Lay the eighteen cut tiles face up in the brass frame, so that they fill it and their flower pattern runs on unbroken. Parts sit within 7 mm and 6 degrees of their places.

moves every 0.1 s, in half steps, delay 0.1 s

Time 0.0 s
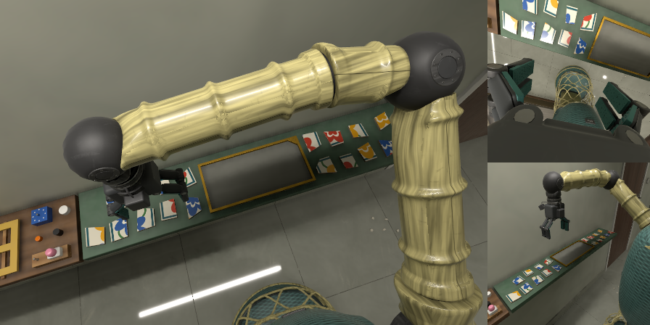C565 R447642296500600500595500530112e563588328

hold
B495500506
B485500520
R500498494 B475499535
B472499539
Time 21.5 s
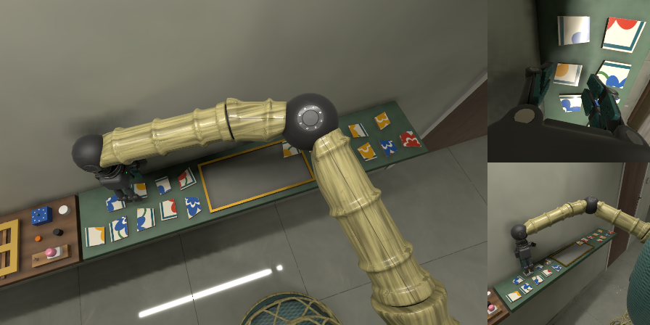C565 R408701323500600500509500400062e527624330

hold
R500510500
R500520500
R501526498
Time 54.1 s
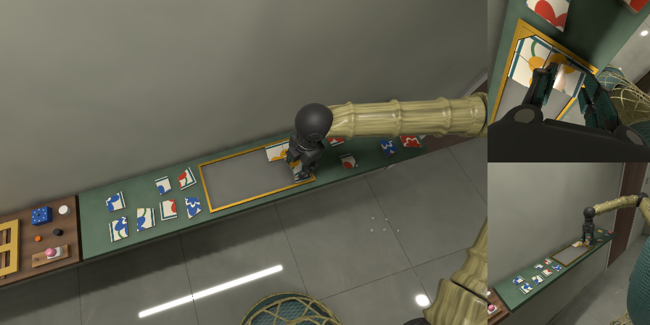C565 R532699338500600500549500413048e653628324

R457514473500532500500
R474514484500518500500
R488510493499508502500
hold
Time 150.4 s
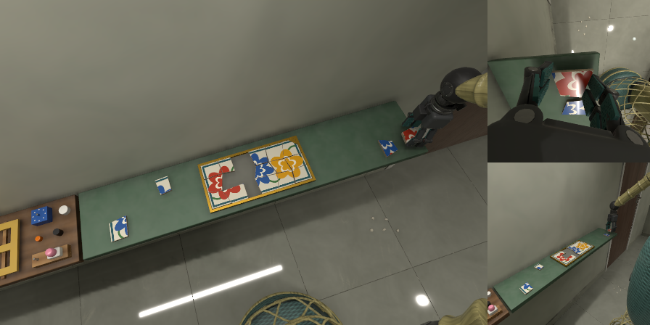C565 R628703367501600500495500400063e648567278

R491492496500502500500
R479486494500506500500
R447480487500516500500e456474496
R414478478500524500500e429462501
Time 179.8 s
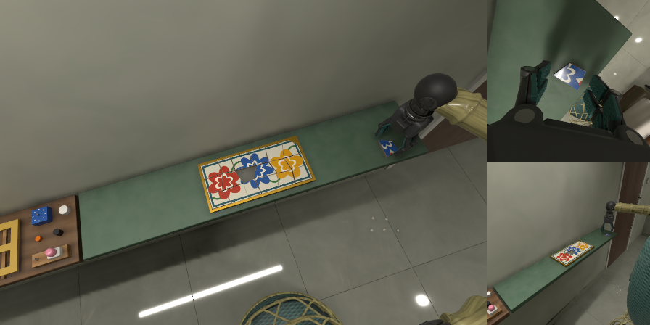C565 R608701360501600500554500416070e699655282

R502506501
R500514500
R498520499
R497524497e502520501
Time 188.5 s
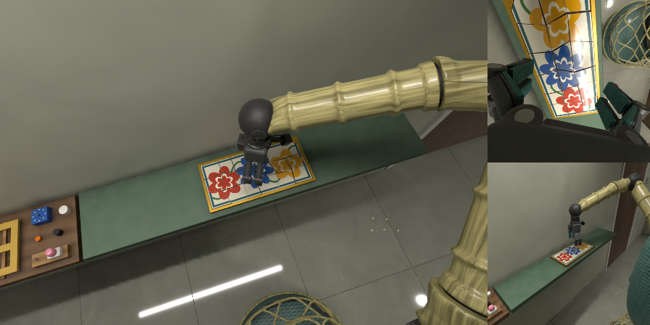C565 R502686336500600501492501400112e618594324

R517454496500440500500
R517456496498442499500
R517456496498442499500
R514456497500440500500
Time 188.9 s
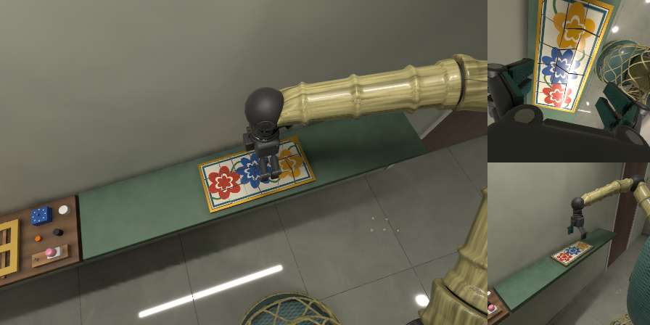C565 R506677336500600500536500407112e625596323

R516456497501440498500
R516456497501444498500
R512462496498450499500
R510470497498460499500
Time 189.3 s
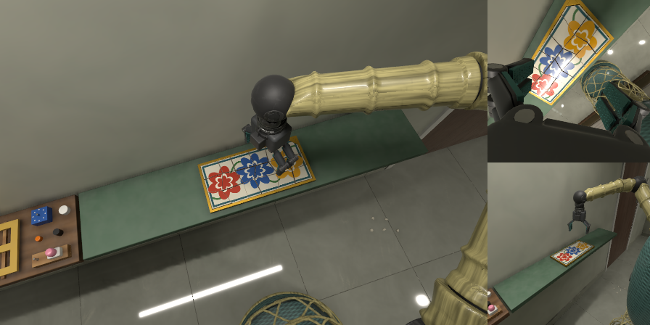C565 R509668335500600500568500426112e628598322

R507482498501474498500
R503490499501486498500
R501496498
R500498500500500500500
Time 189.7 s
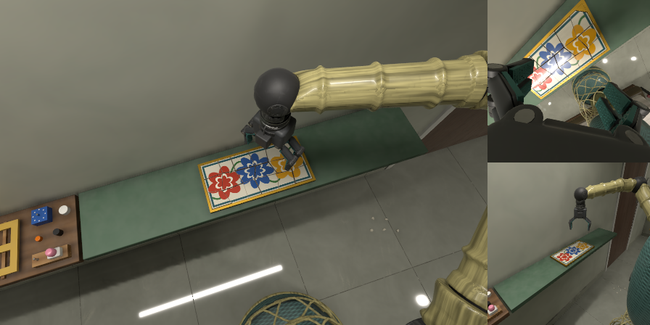C565 R510665335501600500580500440112e630599322

R500500500
hold
hold
hold
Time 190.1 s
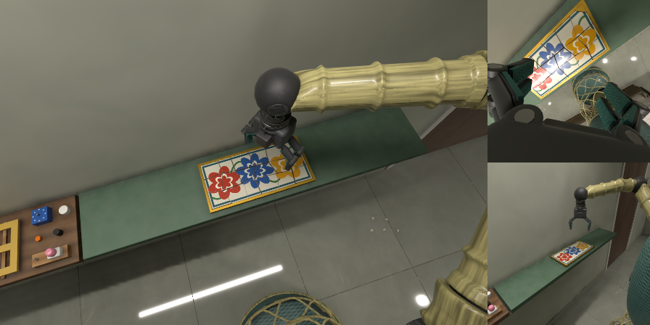C565 R511665335500600500579500439112e630599322

hold
hold
hold
hold
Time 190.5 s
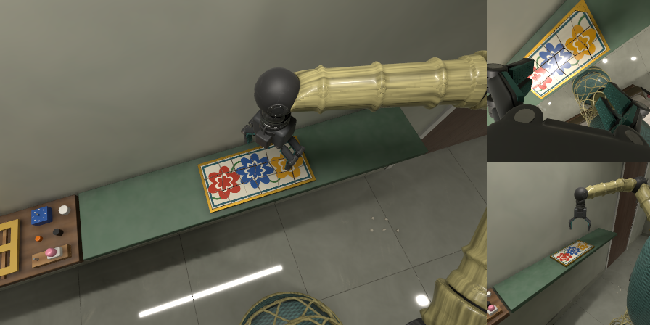C565 R511665335500600500579500439112e630599322

hold
hold
hold
hold
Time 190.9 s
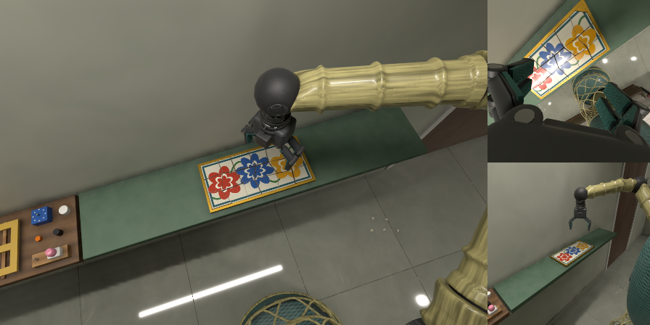C565 R511665335500600500579500439112e630599322

done
